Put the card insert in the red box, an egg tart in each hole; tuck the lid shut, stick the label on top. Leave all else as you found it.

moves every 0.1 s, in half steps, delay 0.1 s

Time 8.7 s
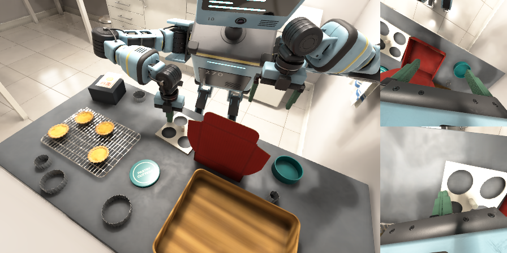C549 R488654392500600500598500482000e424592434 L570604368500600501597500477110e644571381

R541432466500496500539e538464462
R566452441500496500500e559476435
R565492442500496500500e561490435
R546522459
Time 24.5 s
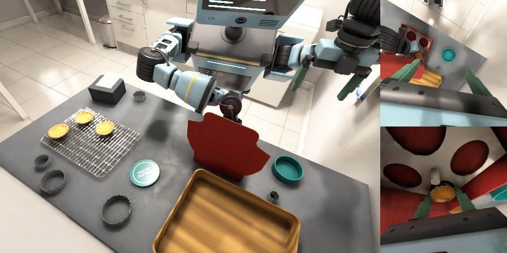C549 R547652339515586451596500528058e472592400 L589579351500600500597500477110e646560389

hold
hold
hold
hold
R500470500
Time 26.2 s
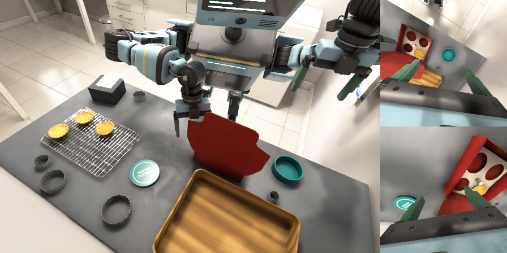C549 R508637360508596473599495513098e442585417 L589579351500600500597500477110e646560389

R383504537515506505500e438508562
R385504535511504504500e441512565
R384504531509502502500e443516571
R384500531505498503500e447516574
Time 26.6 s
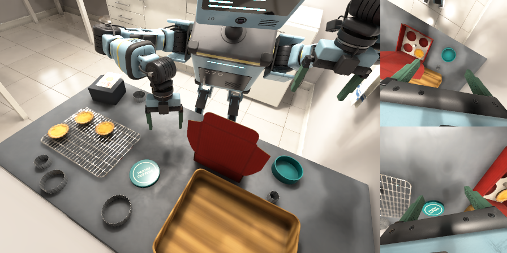C549 R483637368505598482600497509098e428587430 L589579351500600500597500477110e646560389

R384500529503494503500e453520572
R385498527503492503500e462514568
R383500527507492503500e469514563
R383496527509492504500e477510553
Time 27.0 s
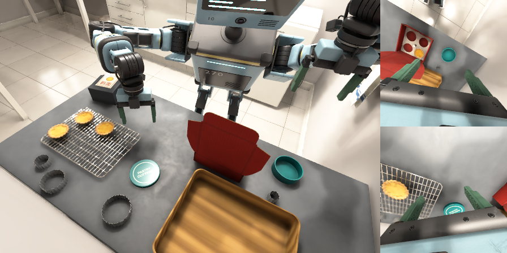C549 R458637374504599485599498513098e417590446 L589579351500600500597500477110e646560389

R384494529512492506500
R384492529516492507500
R384492529520490508500
R383490527525488509500
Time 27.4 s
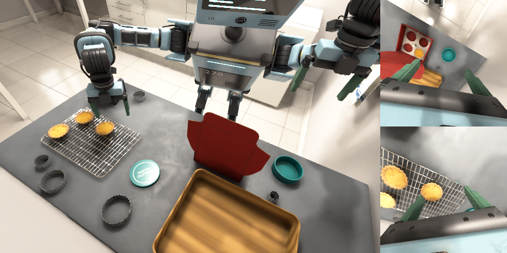C549 R432636380501600495598500520098e413593455 L589579351500600500597500477110e646560389

R383490527527488508500e506490488
R387494528527490508500e508484482
R399502526524492507500
R430524516517494504500
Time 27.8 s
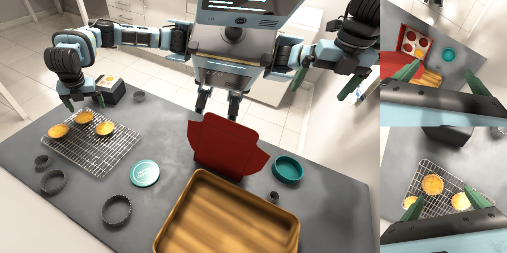C549 R407635385496599514596500528098e414592454 L589579351500600500597500477110e646560389

R463544507509496504500
R486534501
R496516499
hold
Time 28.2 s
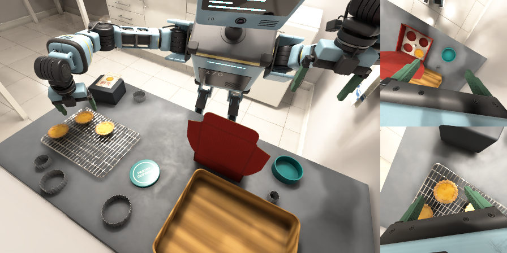C549 R400641387494598520595500530098e414594452 L589579351500600500597500477110e646560389

hold
hold
R504520499
R505538497
R503546495
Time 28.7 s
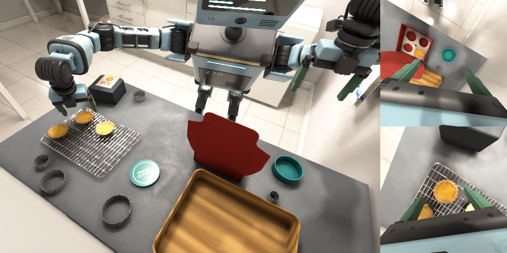C549 R400643387494598519595500530098e414594452 L589579351500600500597500477110e646560389

R503540495
R501526498
hold
hold
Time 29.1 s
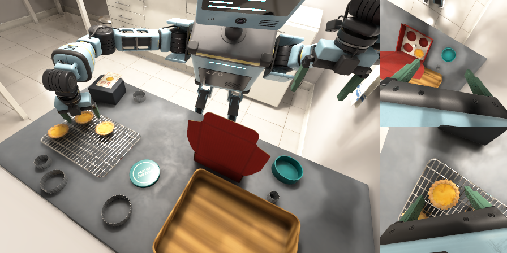C549 R401651386494598520595500530098e414597452 L589579351500600500597500477110e646560389

R500498500500500500464
hold
hold
hold
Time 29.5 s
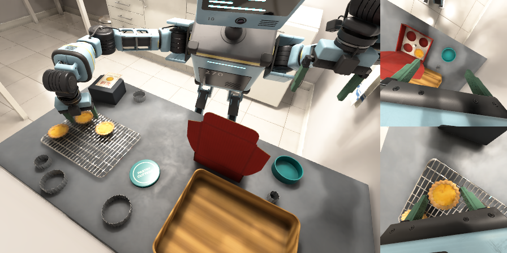C549 R401651386494598520595500530073e414597452 L589579351500600500597500477110e646560389

hold
hold
hold
R500500500500500500497
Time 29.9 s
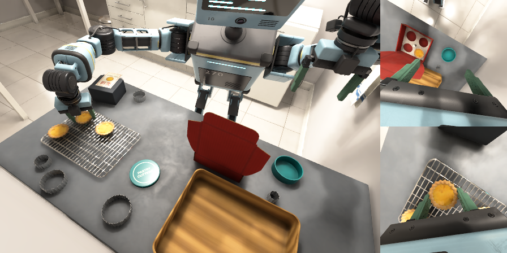C549 R401651386494598520595500530062e414597452 L589579351500600500597500477110e646560389

hold
R500500500500500500496
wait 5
R500502502500500500503
hold
hold
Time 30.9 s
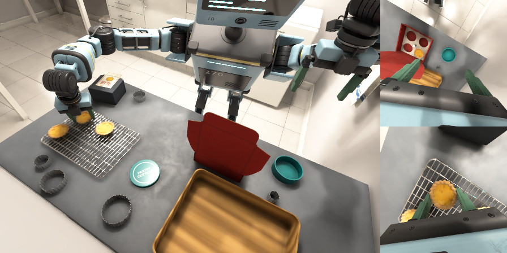C549 R401651386494598520595500530061e414598452 L589579351500600500597500477110e646560389

hold
R500500500500500500497
hold
R500500500500500500496
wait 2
R500470500
R504440499
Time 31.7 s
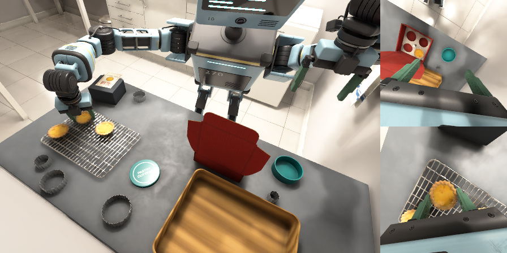C549 R401651386494598520595500530059e413598452 L589579351500600500597500477110e646560389

R526432496500498500500
R552444492
R583468487502498500500
R607490483e510486481
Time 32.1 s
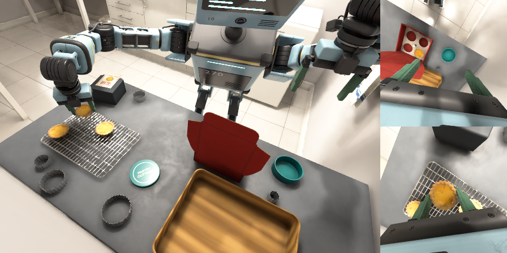C549 R406639386493598519595500531059e414594451 L589579351500600500597500477110e646560389

R619502481502496500500e514488470
R621502480e517490465
R623500480500498498500e520492461
R621502482e523492458
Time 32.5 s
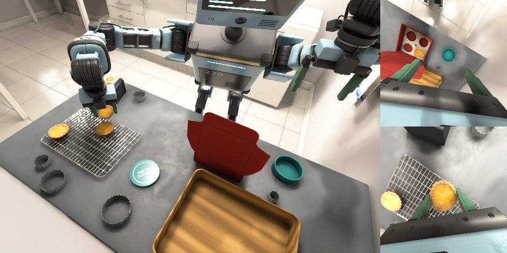C549 R431638382493598520594500533059e417591445 L589579351500600500597500477110e646560389

R621500482501500498500e531490448
R621496482e536488444
R622492484500504500500e540488443
R622492486500506500500e546486442
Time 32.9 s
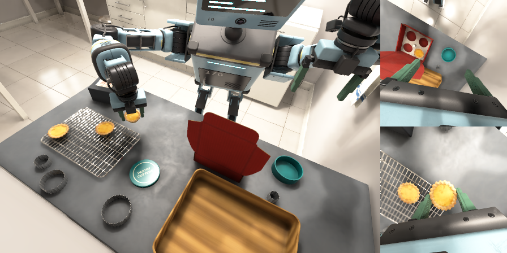C549 R457637379493598521594499533059e424589435 L589579351500600500597500477110e646560389

R622494484500506500500e554484440
R621494480e562486438
R619494481500502500500e570484439
R621494480
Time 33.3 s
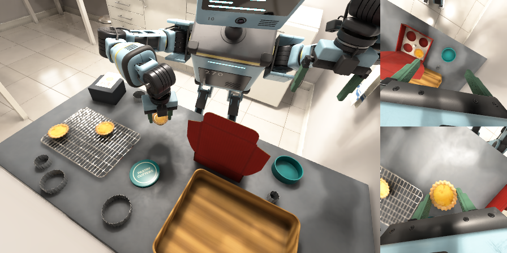C549 R483636375493598521596500530059e436586421 L589579351500600500597500477110e646560389

R619496481
R618496479
R618496479502502500500e592492454
R620496478e601492458
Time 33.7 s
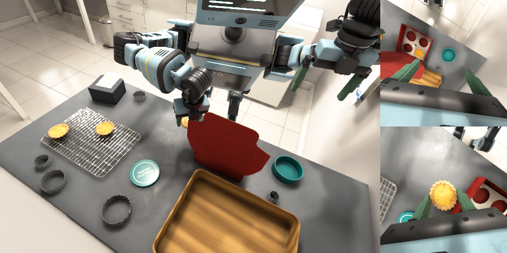C549 R509635371493598521596500529059e454584409 L589579351500600500597500477110e646560389

R616498479e602498464
R607502481e595502474
R575520487
R541534492
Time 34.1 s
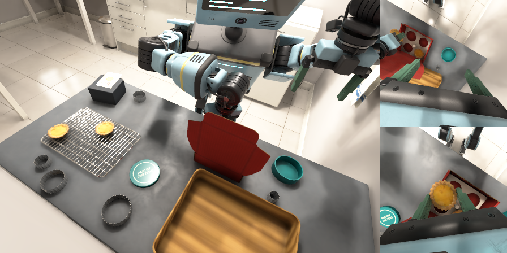C549 R534634367493597522596500528059e476583401 L589579351500600500597500477110e646560389

R514530497
R502514500
hold
hold
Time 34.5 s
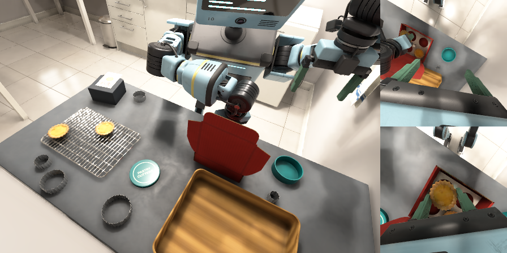C549 R539640367493597522596500528059e481587400 L589579351500600500597500477110e646560389

hold
R498516500
R496532501
R499544502500498500500
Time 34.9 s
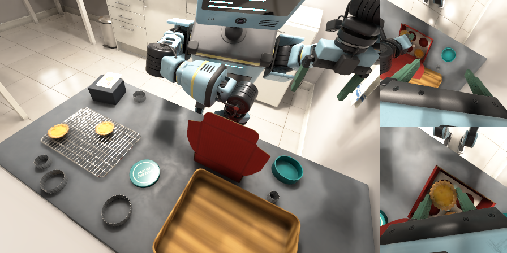C549 R539642367493597522596500528059e480587400 L589579351500600500597500477110e646560389

R500548500
R500550500e499520496
R500544500500500500518
R500526500
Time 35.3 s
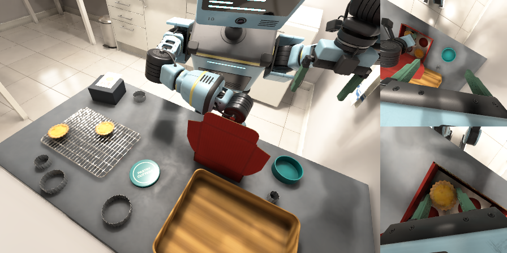C549 R539652367493597522596500529059e479592399 L589579351500600500597500477110e646560389

hold
hold
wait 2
R500472500
R500438500500500500521
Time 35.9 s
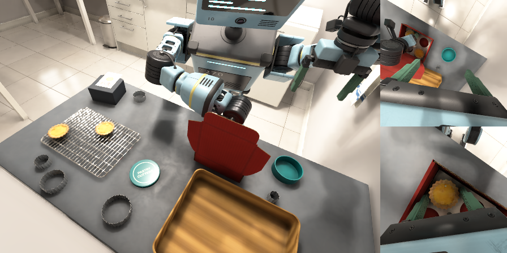C549 R538654367493597522596500529077e479594399 L589579351500600500597500477110e646560389

R496416501
R482416502498500499500e485454514
R443446501489496496500e439464522
R402478502482494494500e391482536
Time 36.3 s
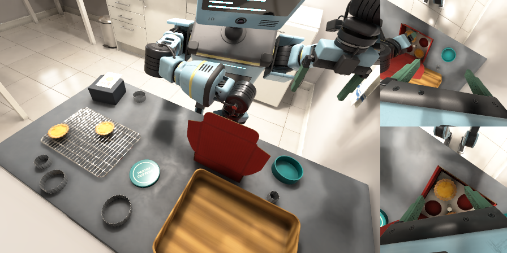C549 R537639367494598521596500529098e478586400 L589579351500600500597500477110e646560389

R384500502480492492500e379492545
R381504501480492494500
R382504503481494496500
R384504502483494496500
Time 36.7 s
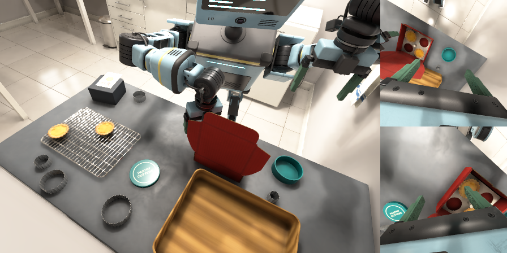C549 R514637367498600506594500534098e454584409 L589579351500600500597500477110e646560389

R384502502485496495500e411512568
R382504503489498496500e418514572
R382504503491498498500e430516570
R382504503494500499500e442514567
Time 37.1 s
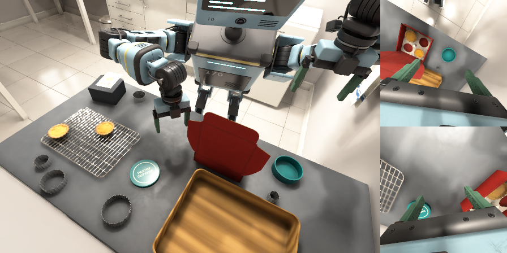C549 R489638367502600495593500537098e433587424 L589579351500600500597500477110e646560389

R382504505496502501500
R380502505498504500500
R382502505498504500500
R382502503498504499500e471514550
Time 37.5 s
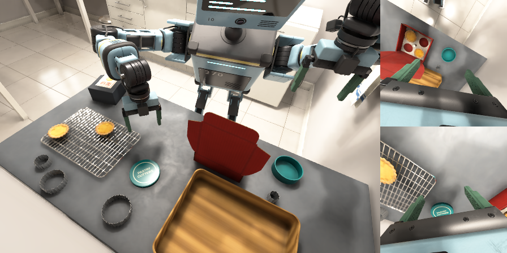C549 R463638368502600491593501536098e421591438 L589579351500600500597500477110e646560389

R382500503496504499500e474510549
R382498503494504499500e478512546
R384498502491504498500e481510543
R383494501489504496500
